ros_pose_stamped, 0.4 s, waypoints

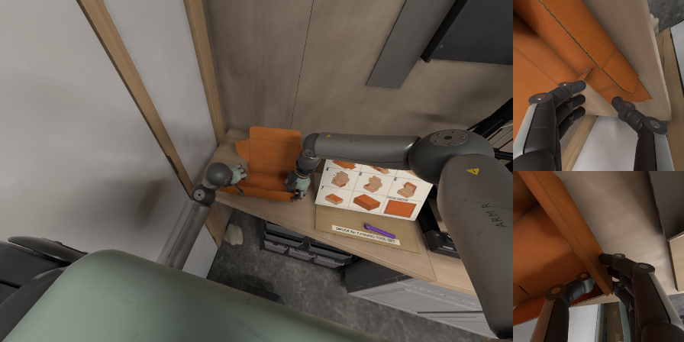R 585 -26 54, 2 9 -100, -34 -93 -10, 8, tips 0 -5 140, 23 9 143, 0 20 146, -23 13 146. L 556 237 111, 58 5 -81, -63 67 -40, 39, tips 0 29 145, 23 -27 146, 0 -28 146, -23 -27 146. Base. Camera 127 20 718, 62 17 -77, 26 -97 0
right_pose: {position: {x: 0.5852, y: -0.0256, z: 0.0541}, orientation: {x: -0.983, y: 0.175, z: -0.003, w: 0.048}}
right_gripper: {position: 0.0076}
right_thumb: {thumb_x: 0.0000, thumb_y: -0.0051, thumb_z: 0.1403}
right_index: {index_x: 0.0230, index_y: 0.0086, index_z: 0.1428}
right_middle: {middle_x: 0.0000, middle_y: 0.0202, middle_z: 0.1463}
right_ring: {ring_x: -0.0230, ring_y: 0.0125, ring_z: 0.1459}
left_pose: {position: {x: 0.5561, y: 0.2373, z: 0.1108}, orientation: {x: -0.395, y: 0.866, z: -0.101, w: 0.289}}
left_gripper: {position: 0.0393}
left_thumb: {thumb_x: 0.0000, thumb_y: 0.0293, thumb_z: 0.1447}
left_index: {index_x: 0.0230, index_y: -0.0273, index_z: 0.1464}
left_middle: {middle_x: 0.0000, middle_y: -0.0277, middle_z: 0.1465}
left_ring: {ring_x: -0.0230, ring_y: -0.0274, ring_z: 0.1463}
base: {forward: 0.0000, left: 0.0000, turn_left: 0.000}

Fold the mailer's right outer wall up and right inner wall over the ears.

right_pose: {position: {x: 0.5858, y: -0.0251, z: 0.0477}, orientation: {x: -0.984, y: 0.173, z: -0.004, w: 0.051}}
right_gripper: {position: 0.0001}
right_thumb: {thumb_x: 0.0000, thumb_y: 0.0148, thumb_z: 0.1281}
right_index: {index_x: 0.0230, index_y: -0.0104, index_z: 0.1329}
right_middle: {middle_x: 0.0000, middle_y: 0.0071, middle_z: 0.1431}
right_ring: {ring_x: -0.0230, ring_y: 0.0084, ring_z: 0.1449}
left_pose: {position: {x: 0.5375, y: 0.2455, z: 0.1022}, orientation: {x: -0.517, y: 0.800, z: -0.141, w: 0.270}}
left_gripper: {position: 0.0391}
left_thumb: {thumb_x: 0.0000, thumb_y: 0.0295, thumb_z: 0.1446}
left_index: {index_x: 0.0230, index_y: -0.0275, index_z: 0.1464}
left_middle: {middle_x: 0.0000, middle_y: -0.0274, middle_z: 0.1464}
left_ring: {ring_x: -0.0230, ring_y: -0.0275, ring_z: 0.1462}
